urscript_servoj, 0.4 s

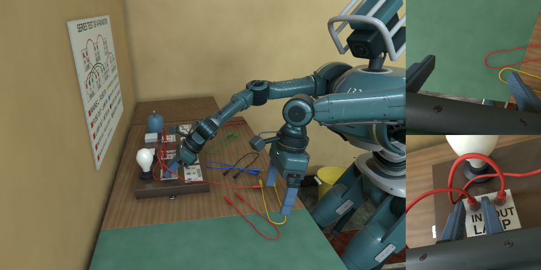R joints 89 1 -105 48 59 -51 64, 723 -9 57, 71 2 -71, 3 -100 0, 25. L joints -25 121 27 108 -68 71 -150, 443 358 174, 18 -1 -98, 0 -100 1, 110. Torso joints 319. Base. Camera 644 975 595, -5 -92 -38, -100 7 -5
servoj([1.5506, 0.0118, -1.8342, 0.8396, 1.0295, -0.8839, 1.1132]) # right
rq_move(197) # right
servoj([-0.4328, 2.1183, 0.4669, 1.8793, -1.1948, 1.2375, -2.6099]) # left
rq_move(0) # left
set_torso([0.319])
set_base([0.000, 0.000, 0.0000])

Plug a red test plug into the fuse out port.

servoj([1.5671, 0.0335, -1.8364, 0.8953, 1.0147, -0.9035, 1.1458]) # right
rq_move(190) # right
servoj([-0.4331, 2.1178, 0.4664, 1.8804, -1.1957, 1.2367, -2.6092]) # left
set_base([0.000, 0.000, -0.0001])
